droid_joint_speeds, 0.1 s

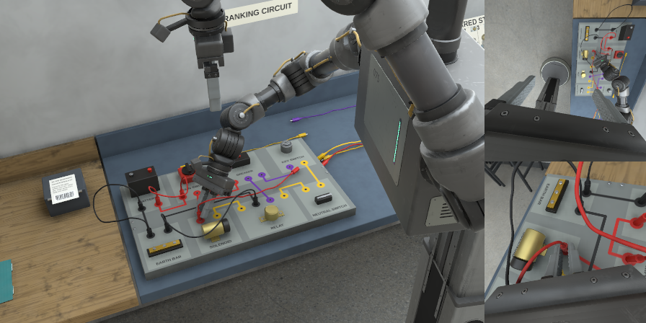R joints 19 49 -41 94 -38 -17 48, 511 -297 58, 46 45 -77, 69 -72 0, 12. L joints 153 -16 -130 81 -30 67 -157, 449 -79 590, 0 0 -100, 0 -100 0, 110. Torso joints 933. Base. Camera 470 828 1135, -6 -78 -63, -99 12 -5

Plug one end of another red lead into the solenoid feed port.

[0.00, 0.00, 0.00, 0.00, 0.00, 0.00, 0.00, 1.00, 0.00, 0.00, 0.00, 0.00, 0.00, 0.00, 0.00, 0.00, 0.000, 0.000, 0.000, 0.00]
